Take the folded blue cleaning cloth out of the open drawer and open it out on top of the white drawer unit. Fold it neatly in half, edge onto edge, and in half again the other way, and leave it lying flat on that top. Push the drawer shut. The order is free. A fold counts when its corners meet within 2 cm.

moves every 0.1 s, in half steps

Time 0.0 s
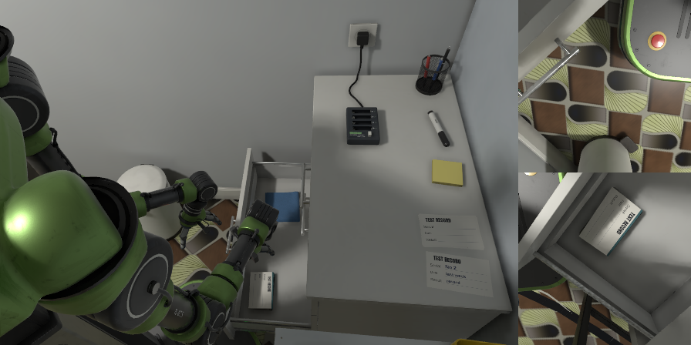C554 R466789370500600500578500563126t500425646i512574647m488574647e447706305 L418803407500600500422500437126t500575645i512426647m488426647e367707378

Lt500499500i500501500m500501500
L508496506502496500500t500497501i500502501m500502501
L523492519503488497500t500493503i500506502m500506502
R500498500 L546484538507476496500t500495500i500505500m500505500
R500498498 L567478556511466495500t500497499
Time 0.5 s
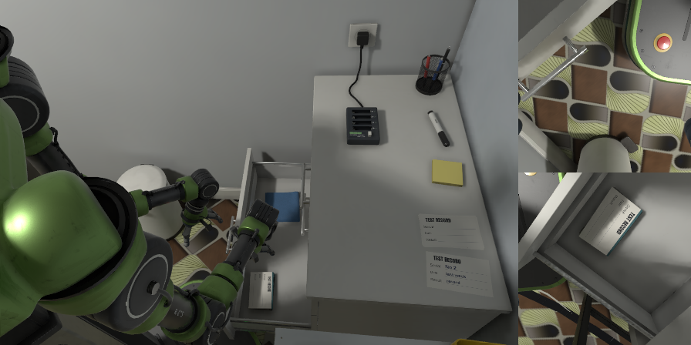C554 R466789370500600500578500563126t500425646i512574647m488574647e447706306 L421802410501600502426502433122t500570647i512431648m488431648e369707379

L580472567513458495500i500502499m500502499
Rt500501500i500499500m500499500 L585468574513454493500t500497499i500503499m500503499
R495498495499500494500t500503501i500498501m500498501 L584464577513450493500t500496500i500504500m500504500
R488498493497502486500t500510504i500492503m500492503 L582460577511450493500t500495500i500505500m500505500
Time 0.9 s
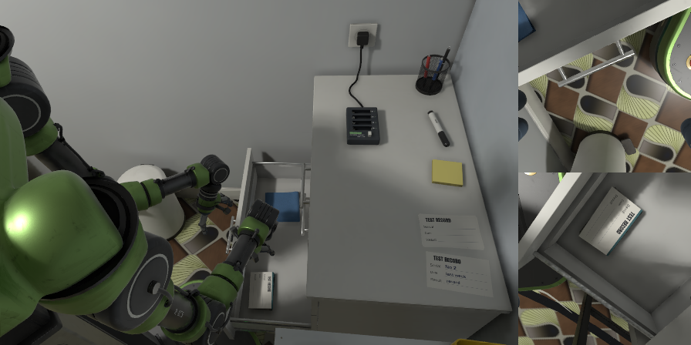C554 R466789370500600500578500563126t500426646i512573647m488573647e447706305 L434798422503600509444509417114t500566646i512435647m488435647e378707385

R478496487493504477500t500504500i500496500m500496500 L578456578509450494500t500490500i500510500m500510500
R471496480490506467500t500503499i500497499m500497499 L576454579509450494500t500494501i500505501m500505501
R466492479489508462500t500506497i500493498m500493498 L572450580507450494500t500498500i500502500m500502500
R466488479492508457500t500508499i500491499m500491499 L570448580505450497500t500496499i500504499m500504499
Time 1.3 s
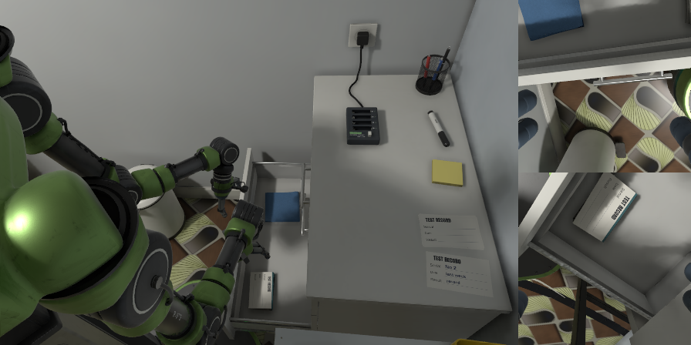C554 R462788367516599495579491561116t500433646i512566647m488566647e444707301 L447791435502599515470515406101t500559646i512441647m488441647e387706392

R465482482494508456500t500510499i500490499m500490499 L566444581503450495500t500491499i500510499m500510499
R466476485498510455500t500506500i500499500m500499500 L564440579503450495500t500490499i500511499m500511499
R465470490502512456500t500508501i500495501m500495501 L562436578501450496500t500488500i500512500m500512500
R462464495506512455500t500503500i500496500m500496500 L559434576499450496500t500494500i500505500m500505500
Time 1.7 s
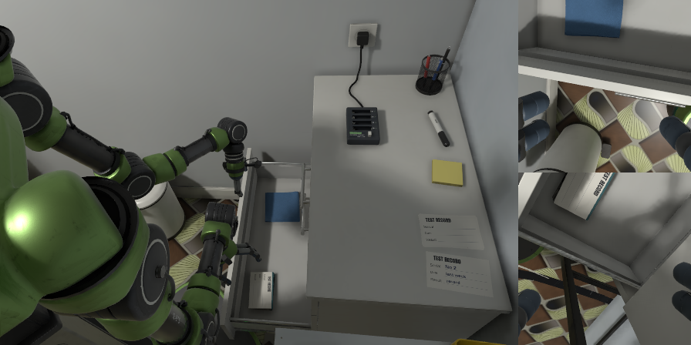C554 R457785365540591491577472557098t500443646i512559647m488559647e443707297 L457782448500599516497516401079t500549645i512453646m488453646e395703401

R459456499510512456500t500510500i500489500m500489500 L557430577499448496500t500487500i500510500m500510500
R454450505515512459500t500510499i500490499m500490499 L555426575497448495500t500494500i500506500m500506500
R449444510520514462500t500511500i500489500m500489500 L552422574495450495500t500497500i500502500m500502500
R444438515524516463500t500511500i500489500m500489500 L548420573493450496500t500492499i500507500m500507500
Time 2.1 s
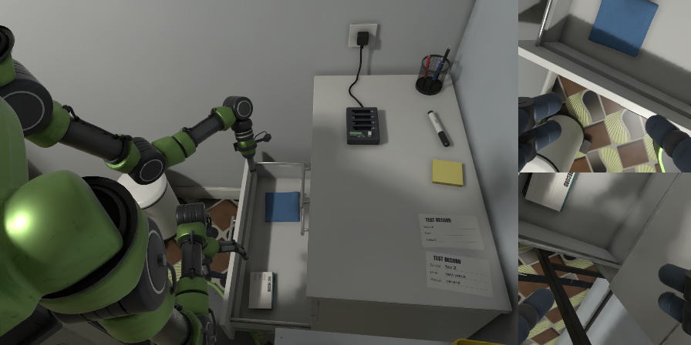C554 R451777365559580493572451549075t500454646i512547647m488547647e443707294 L466770460498599514526514405063t500540645i512460646m488460646e402698410

R436432517527518467500t500512500i500488500m500488500 L546416571493450496500t500496500i500504500m500504500
R430428519530518470500t500512500i500488500m500488500 L546412571490450494500t500494500i500512500m500512500
R422424516533518476500t500512500i500488500m500488500 L543410568488452495500t500490500i500512500m500512500
R415422514536520479500t500512500i500488500m500488500 L538410565488454495500t500495500i500503500m500503500
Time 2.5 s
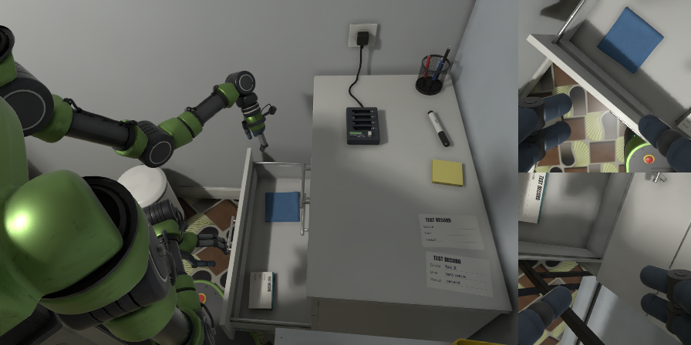C554 R441766369572569499565432533048t500468646i512533647m488533647e443707295 L474757472497600508552509415046t500533645i512470647m488470647e408692419

R412424511538520485500t500513500i500488500m500488500 L532418556488460495500t500487497i500507498m500507498
R415430506536518487500t500513500i500487500m500487500 L525434545491468496500t500496500i500505500m500505500
R426442501529516493500t500508500i500487500m500487500 L517456529495478497500t500497501i500504501m500504501
R442454499523512494500t500506500i500494500m500494500 L510476514498488499500t500500502i500503501m500503501
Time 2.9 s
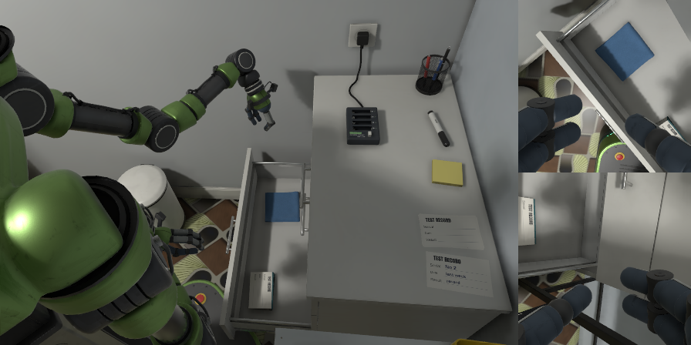C554 R427754370578563505562422512019t500483646i512518647m488518647e442707298 L478746480498600502568503426032t500524645i512475646m488475646e411687426

R463470499516508496500i500494500m500494500 Lt500493499i500505499m500505499
R479484499508504498500t500506498i500496499m500496499 Lt500485495i500511497m500511497
Rt500502499i500499499m500499499 Lt500501500i500501500m500501500
Ri500499500m500499500 Li500497501m500497501
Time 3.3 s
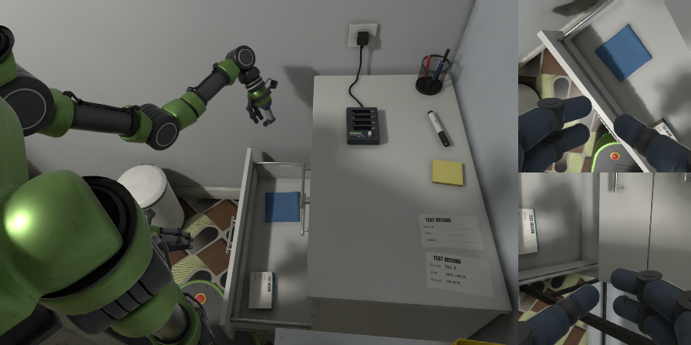C554 R422750371579561506561421504008t500488645i512513646m488513646e440707299 L479745481498600501569502428016t500515643i512482645m488482645e412686427

Rt500498501
hold
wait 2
R499498496 L499496496
L499496494
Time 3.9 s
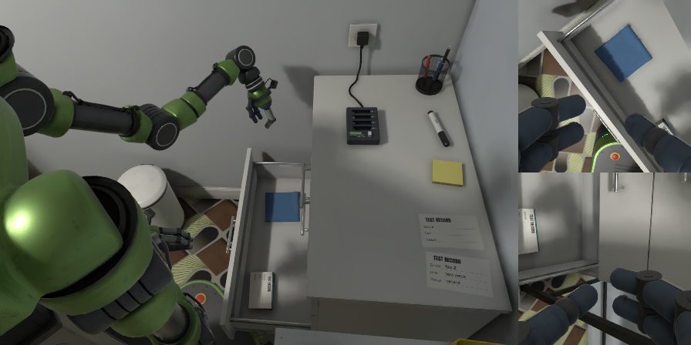C554 R422750371579561506561421505010t500486646i512513647m488513647e440707299 L479745481498600502569502428029t500524645i512477646m488477646e412686427

hold
hold
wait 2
R501502498 L500500498
R501506498e502506500 L500504498e500506502
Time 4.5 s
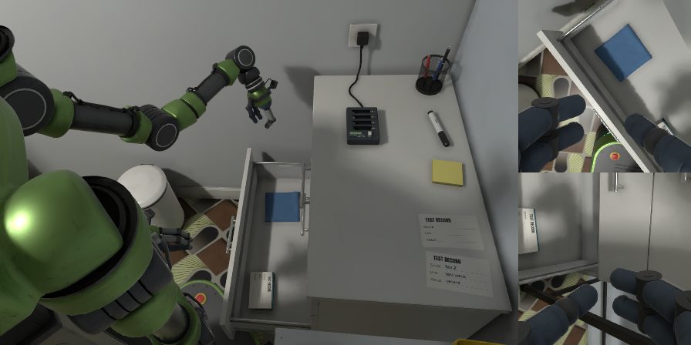C554 R422750370579561506561421505010t500486646i512513647m488513647e441707299 L479745481498600502569502428029t500524645i512477646m488477646e411687426

R501514498e500514500 L500512498e500514502
R500522498e500524500 L500522498e500524502
R500530498e500534500 L500530498e500532502
R500540498e500542500 L500538498e500540502
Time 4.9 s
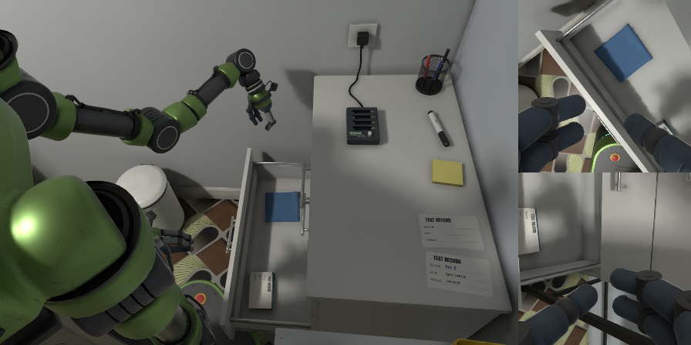C554 R423753370579561506561421505010t500486646i512513647m488513647e441710299 L479748481498600502569502428029t500524645i512477646m488477646e411690426

R500548498e500548500 L500546498e500548502
R500558498e500554500 L500556498e500552502
R500564498e500556500 L500564498e500554502
R500566498e500556500 L500566498e500554502
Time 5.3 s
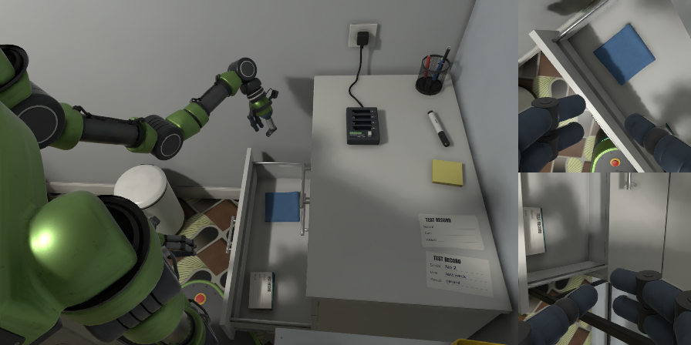C554 R423762370579561506561421505010t500486646i512513647m488513647e441718299 L479757481498600502569502428029t500524645i512477646m488477646e412698426

R500560498e500556500 L500560498e500554502
R500560498e500556500 L500556498e500554502
R500556498e500556500 L500554498e500554502
R500554498e500556500 L500550498e500554502
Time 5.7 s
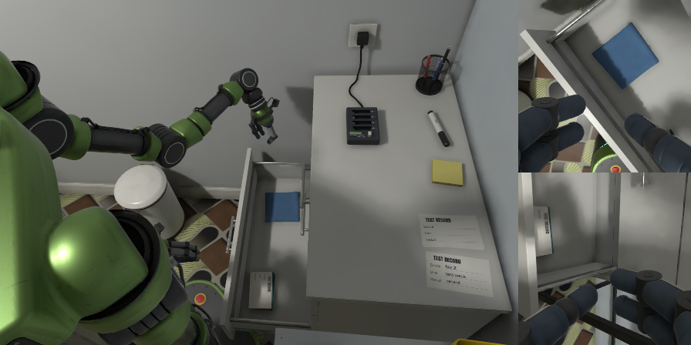C554 R423772370579561506561421505010t500486646i512513647m488513647e441727299 L479767481498600502569502428029t500524645i512477646m488477646e412707426

R500552498e500556500 L500552498e500554502
R500554498e500556500 L500552498e500554502
R500554498e500556500 L500552498e500554500
R500556498e500556500 L500554498e500554500
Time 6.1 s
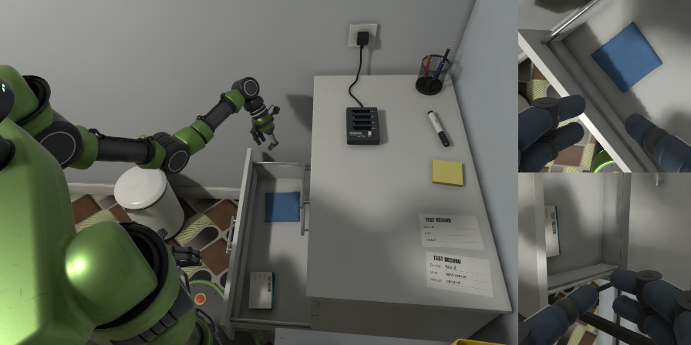C554 R423781370579561506561421505010t500486646i512513647m488513647e441736299 L479775481498600502569502428029t500524645i512477646m488477646e412716427

R500554498e500556500 L500554498e500554500
R500554498e500556500 L500552498e500554500
R500556498e500556500 L500554498e500554502
R500556498e500556500 L500554498e500554502
